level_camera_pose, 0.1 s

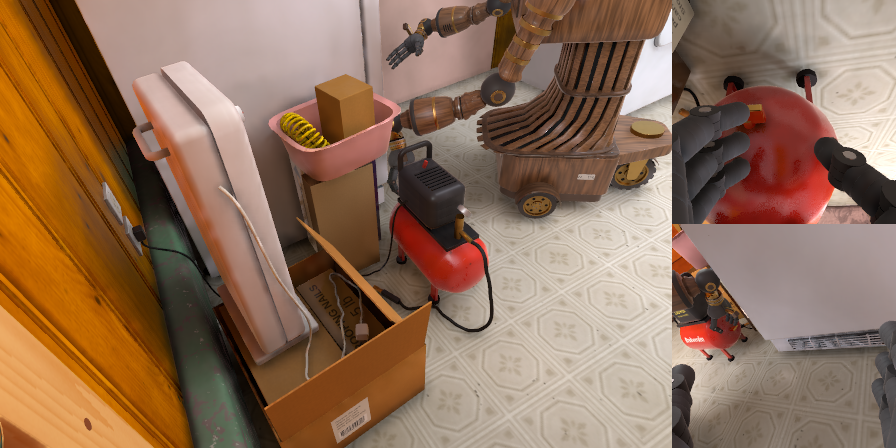R 214 698 1845, -53 24 -81, -72 39 58, 126, tips 0 -75 145, 23 74 147, 0 74 147, -23 74 147. L 144 900 1167, 17 85 -50, 97 -5 24, 46, tips 0 31 144, 23 -33 146, 0 -32 146, -23 -32 146. Camera 1099, -8 66 75, 99 13 0
R554675711447524419428539558126t500500500i500500500m500500500r500500500 L536725542517585450597495524046t500500500i500500500m500500500r500500500

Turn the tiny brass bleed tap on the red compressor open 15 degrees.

L531728539518584449597494524050t500504500i500500501m500500501
